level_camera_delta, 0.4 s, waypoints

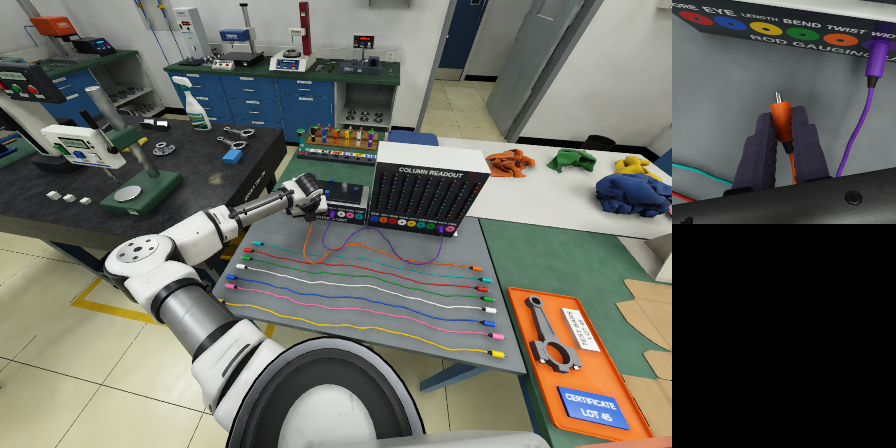R -95 580 559, -9 91 41, 98 1 20, 13. Base. Camera 679, 0 74 67, 100 0 0

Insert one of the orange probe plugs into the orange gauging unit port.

R538529520500530500487 B499500500
